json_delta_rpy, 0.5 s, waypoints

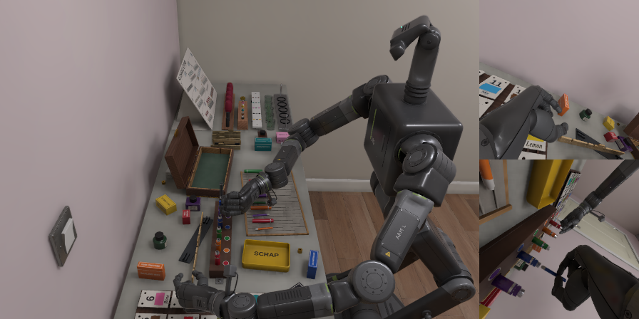R 565 83 129, 99 0 -16, -1 100 -3, 0, tips 18 37 106, 19 53 108, 6 45 63, -10 43 56, -22 42 51. L 631 335 93, 26 -90 -34, -96 -27 0, 12, tips 15 -28 125, 15 -66 125, 6 -43 74, -10 -41 66, -21 -39 60. Base. Camera 493 1087 980, 0 -83 -56, -100 -2 2

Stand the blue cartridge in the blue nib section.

{"right": {"position": {"x": 0.5, "y": 0.6, "z": -6.3}, "rotation": {"roll": 0.3, "pitch": 0.4, "yaw": 0.0}, "thumb": {"thumb_x": 0.9, "thumb_y": 7.5, "thumb_z": -4.2}, "index": {"index_x": 1.4, "index_y": -8.0, "index_z": -5.0}, "middle": {"middle_x": 0.0, "middle_y": 0.0, "middle_z": -0.1}, "ring": {"ring_x": -0.2, "ring_y": 0.2, "ring_z": -0.2}, "little": {"little_x": 0.7, "little_y": 0.0, "little_z": 0.5}}, "left": {"position": {"x": 0.1, "y": 0.1, "z": -0.2}, "thumb": {"thumb_x": -0.1, "thumb_y": -0.1, "thumb_z": 0.0}, "index": {"index_x": -0.2, "index_y": 0.2, "index_z": -0.1}, "middle": {"middle_x": 0.4, "middle_y": -0.2, "middle_z": 0.6}, "ring": {"ring_x": 0.0, "ring_y": 0.0, "ring_z": 0.1}, "little": {"little_x": 0.7, "little_y": 0.1, "little_z": -0.8}}, "base": {"forward": -0.1, "left": 0.0, "turn_left": 0.0}}
